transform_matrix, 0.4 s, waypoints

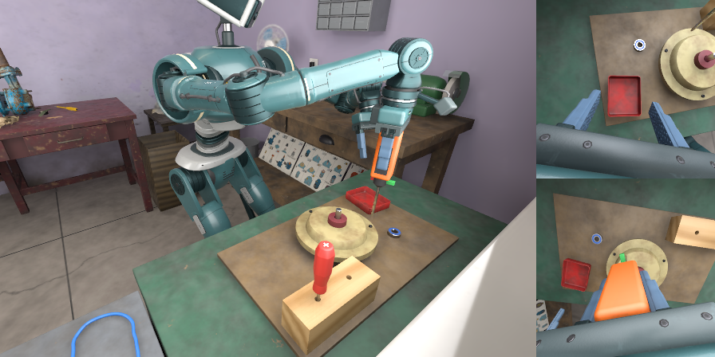R 584 -105 1016, 0 0 -100, 7 -100 0, 42. L 507 109 939, 36 -28 -89, -62 -78 0, 72. Base. Camera 709 -710 1272, -52 71 -48, 80 59 1
right matrix: 0.998 0.065 0.003 0.584 0.065 -0.998 -0.001 -0.105 0.003 0.001 -1.000 1.016; gripper: 0.042
left matrix: 0.698 -0.621 0.356 0.507 -0.555 -0.783 -0.279 0.109 0.452 -0.003 -0.892 0.939; gripper: 0.072
base: 0.000 0.000 0.000

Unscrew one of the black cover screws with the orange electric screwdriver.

right matrix: 0.990 0.139 0.009 0.579 0.139 -0.990 0.004 -0.068 0.010 -0.002 -1.000 0.978; gripper: 0.032
left matrix: 0.698 -0.621 0.356 0.507 -0.555 -0.783 -0.280 0.109 0.453 -0.002 -0.892 0.939
